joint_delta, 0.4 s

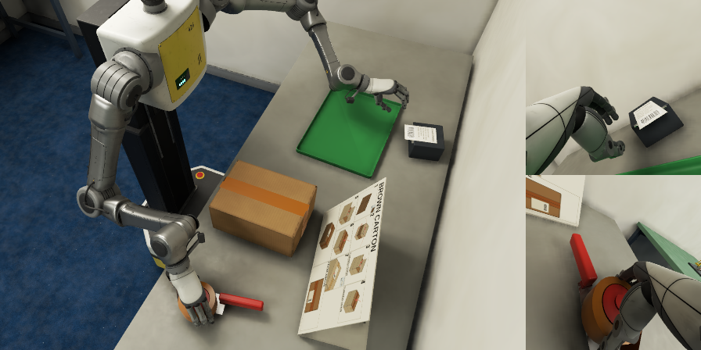R joints -14 26 10 118 6 -76 39, 417 -540 815, 0 0 -100, 77 -63 0, 104, tips 8 -17 130, 26 117 133, 7 108 136, -11 106 131. L joints 43 61 -77 88 -24 -51 119, 754 383 908, 57 14 -81, -78 -19 -59, 40, tips 14 -23 134, 25 -79 135, 7 -79 135, -11 -79 131. Torso joints 781. Base. Camera 766 -840 1992, -25 54 -80, 91 41 -1

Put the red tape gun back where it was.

R500499498496498502499495t498515503i497482505m500491500r500500500 L500500500500500500500499t500500500i500501500m500500500r500500500 B500500500
